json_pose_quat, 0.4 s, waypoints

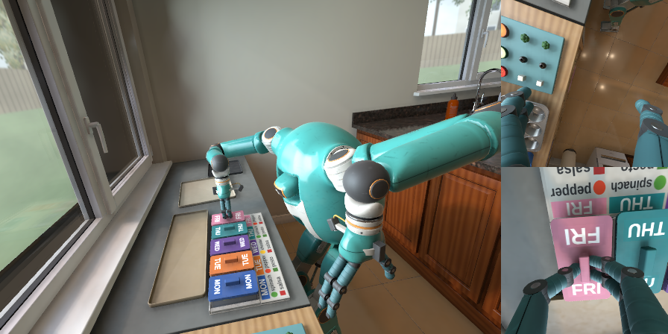R 365 -155 61, 0 2 -100, 26 97 2, 9, tips 0 -13 145, 12 13 146, -12 13 146. L 252 483 191, -1 2 -100, -100 -5 1, 126, tips 0 83 141, 12 -82 142, -12 -82 142. Base. Camera 551 765 604, -30 -89 -34, -93 35 -9
{"right": {"position": [0.365, -0.155, 0.061], "rotation": [0.000, 0.129, 0.992, 0.012], "gripper": 0.009, "thumb": [0.000, -0.013, 0.145], "index": [0.012, 0.013, 0.146], "middle": [-0.012, 0.013, 0.146]}, "left": {"position": [0.252, 0.483, 0.191], "rotation": [0.005, -0.724, 0.690, 0.009], "gripper": 0.126, "thumb": [0.000, 0.083, 0.141], "index": [0.012, -0.082, 0.142], "middle": [-0.012, -0.082, 0.142]}, "base": [0.000, 0.000, 0.000]}

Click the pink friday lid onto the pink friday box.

{"right": {"position": [0.365, -0.155, 0.047], "rotation": [0.003, 0.129, 0.992, 0.016], "gripper": 0.000, "thumb": [0.000, 0.001, 0.138], "index": [0.012, 0.001, 0.141], "middle": [-0.012, 0.002, 0.142]}, "left": {"position": [0.252, 0.483, 0.192], "rotation": [0.003, -0.721, 0.693, 0.005], "index": [0.012, -0.083, 0.141], "middle": [-0.012, -0.083, 0.142]}}
